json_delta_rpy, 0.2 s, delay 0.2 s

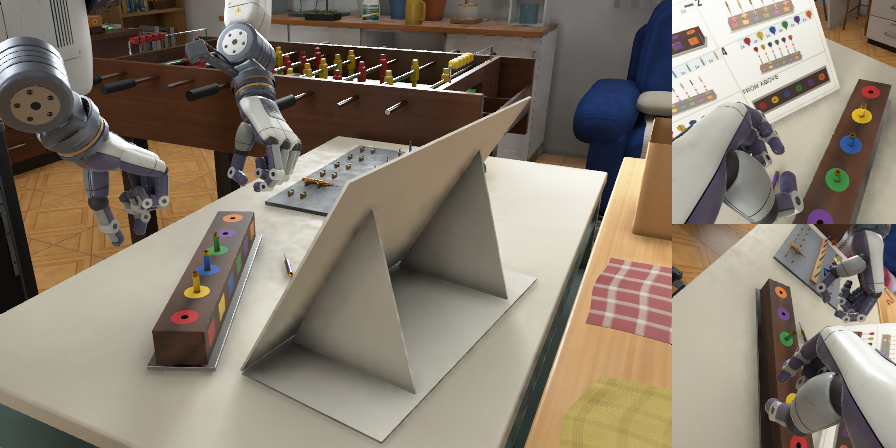R 397 -242 134, 0 0 -100, 25 97 0, 10, tips 15 29 124, 15 64 125, 6 43 74, -10 40 66, -22 39 60. L 484 -69 130, -19 -34 -92, -88 48 0, 10, tips 17 -29 107, 18 -64 108, 6 -44 74, -10 -40 66, -22 -39 60. Base. Camera 833 -863 448, -25 88 -40, 96 27 0

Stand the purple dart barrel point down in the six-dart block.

{"left": {"position": {"x": 5.9, "y": 2.9, "z": -11.2}, "rotation": {"roll": 3.2, "pitch": -0.7, "yaw": 7.5}, "grip": 0.09}}
